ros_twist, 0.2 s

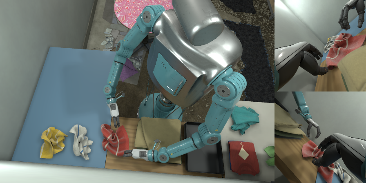R 449 -45 64, 27 51 -82, 38 72 58, 41, tips 15 19 124, 21 75 125, 4 75 125. L 505 163 61, 46 -34 -82, -65 50 -57, 43, tips 15 -18 124, 21 -75 125, 4 -76 125. Base. Camera 532 244 1213, -26 -31 -92, -79 62 2

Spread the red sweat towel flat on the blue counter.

right_twist: {linear: {x: 0.025, y: 0.046, z: -0.081}, angular: {x: -0.02, y: 0.02, z: 0.37}}
right_gripper: {position: 0.042}
right_thumb: {thumb_x: 0.000, thumb_y: 0.000, thumb_z: 0.000}
right_index: {index_x: 0.000, index_y: 0.000, index_z: 0.000}
right_middle: {middle_x: 0.000, middle_y: 0.000, middle_z: 0.000}
left_twist: {linear: {x: 0.020, y: -0.016, z: -0.050}, angular: {x: 0.00, y: 0.00, z: 0.00}}
left_gripper: {position: 0.043}
left_thumb: {thumb_x: 0.000, thumb_y: 0.000, thumb_z: 0.000}
left_index: {index_x: 0.000, index_y: 0.000, index_z: 0.000}
left_middle: {middle_x: 0.000, middle_y: 0.000, middle_z: 0.000}
cmd_vel: {linear: {x: 0.000, y: 0.000}, angular: {z: 0.00}}
